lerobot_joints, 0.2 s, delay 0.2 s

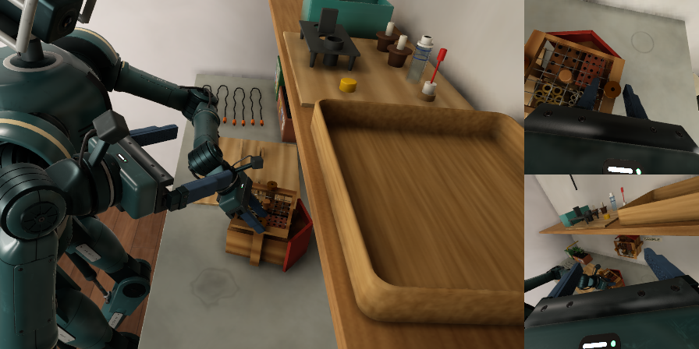R joints 22 55 49 128 -75 84 6, 341 -331 505, 78 62 -13, 61 -79 -7, 110. L joints 69 7 -83 99 -151 87 77, 493 -82 149, 65 -14 -75, -20 -98 1, 44. Torso joints 411. Base. Camera 352 -792 822, 14 79 -60, 99 -10 11
{"right_j1.pos": 22.2, "right_j2.pos": 54.9, "right_j3.pos": 49.2, "right_j4.pos": 128.2, "right_j5.pos": -74.5, "right_j6.pos": 84.3, "right_j7.pos": 5.9, "right_grip.pos": 100, "left_j1.pos": 68.6, "left_j2.pos": 6.7, "left_j3.pos": -83.3, "left_j4.pos": 99.2, "left_j5.pos": -150.7, "left_j6.pos": 87.4, "left_j7.pos": 76.8, "left_grip.pos": 40, "t1.pos": 410.8, "forward.pos": 0.0, "left.pos": 0.0, "turn_left.pos": 0.0}

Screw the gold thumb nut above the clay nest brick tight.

{"right_j1.pos": 22.2, "right_j2.pos": 54.9, "right_j3.pos": 49.2, "right_j4.pos": 128.2, "right_j5.pos": -74.5, "right_j6.pos": 84.3, "right_j7.pos": 5.8, "right_grip.pos": 100, "left_j1.pos": 69.5, "left_j2.pos": 1.0, "left_j3.pos": -76.9, "left_j4.pos": 88.2, "left_j5.pos": -138.3, "left_j6.pos": 95.3, "left_j7.pos": 76.4, "left_grip.pos": 40, "t1.pos": 410.8, "forward.pos": -0.1, "left.pos": 0.2, "turn_left.pos": 0.0}
